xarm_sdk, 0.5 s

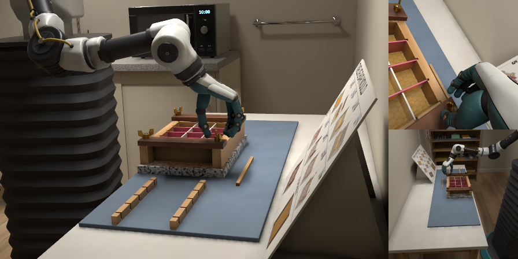R 516 -447 107, 0 0 -100, 93 38 -1, 30, tips 16 22 124, 21 67 125, 4 68 125, -13 67 122, -28 69 109. Base. Camera 584 -1546 387, -11 96 -24, 99 10 -4
arm.set_servo_cartesian([516.0, -447.3, 107.4, -179.7, 0.1, 112.0])
arm.set_gripper_position(267)
arm.move_thumb(16.4, 22.2, 124.2)
arm.move_index(21.2, 66.9, 125.4)
arm.move_middle(4.1, 67.8, 125.0)
arm.move_ring(-12.6, 67.3, 121.8)
arm.move_little(-27.7, 69.1, 109.4)
base.move(0.0, 0.0, 0.0)

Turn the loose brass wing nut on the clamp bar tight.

arm.set_servo_cartesian([510.6, -451.7, 108.6, -179.7, 0.1, 112.0])
arm.set_gripper_position(62)
arm.move_thumb(16.4, 42.1, 119.4)
arm.move_index(20.7, 56.9, 122.6)
arm.move_middle(4.1, 61.1, 123.5)
arm.move_ring(-12.7, 66.6, 121.8)
arm.move_little(-27.6, 68.5, 109.3)
base.move(0.1, -0.2, 0.0)
